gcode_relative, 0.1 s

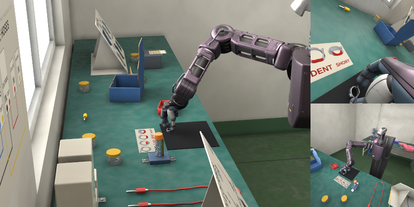R 543 -174 25, 0 0 -100, 61 -79 0, 29, tips 12 18 105, 20 60 105, 5 60 105, -9 34 55, -18 33 50. Base. Camera 332 1583 819, 14 -92 -37, -99 -14 -2

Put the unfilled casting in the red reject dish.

G91 G1 X-0.1 Y0.2 Z-3.0 A0.0 B0.0 C0.0 S29.7
